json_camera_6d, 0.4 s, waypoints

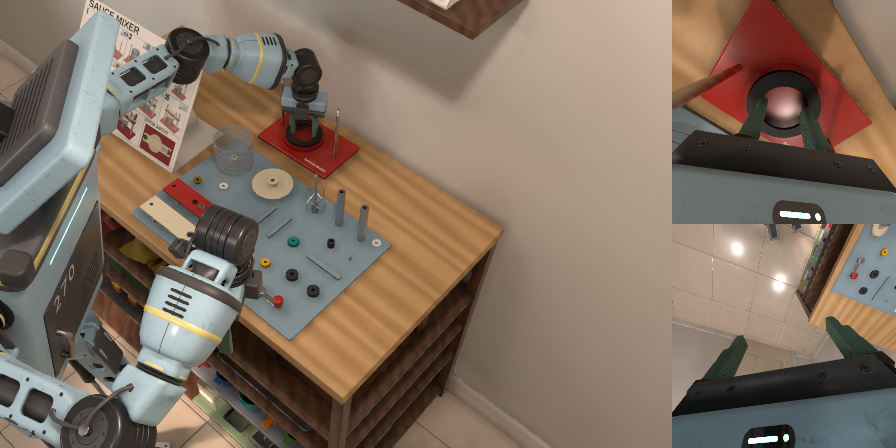R -163 146 1233, -5 63 77, 15 -76 63, 110. L -84 -248 2025, -5 64 77, 98 16 -7, 45. Base. Camera 1450, 5 -63 -77
{"right": {"position": [-0.163, 0.146, 1.233], "rotation": [-0.987, -0.146, 0.060, 0.151, -0.762, 0.629], "gripper": 0.110}, "left": {"position": [-0.084, -0.248, 2.025], "rotation": [0.166, -0.756, 0.633, 0.985, 0.159, -0.069], "gripper": 0.045}, "base": [0.000, 0.000, 0.000]}

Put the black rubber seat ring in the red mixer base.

{"right": {"position": [-0.162, 0.146, 1.234], "rotation": [-0.987, -0.147, 0.058, 0.151, -0.760, 0.632], "gripper": 0.110}, "left": {"position": [-0.085, -0.244, 2.030], "rotation": [0.165, -0.752, 0.639, 0.985, 0.157, -0.069], "gripper": 0.050}, "base": [0.000, 0.000, 0.000]}
